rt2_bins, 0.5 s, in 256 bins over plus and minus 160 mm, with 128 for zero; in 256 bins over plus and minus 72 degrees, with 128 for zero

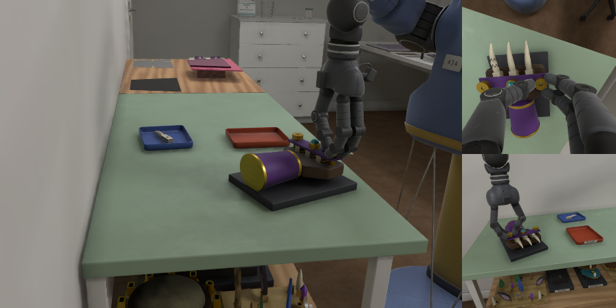R 719 89 922, 0 0 -100, 14 99 0, 13, tips 0 -18 176, 15 19 179, -15 16 178. Camera 1366 749 1225, -49 -80 -34, -86 51 3

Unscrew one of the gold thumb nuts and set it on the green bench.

0 130 129 128 128 128 223 255 128 128 128 128 127 127 128 128 128
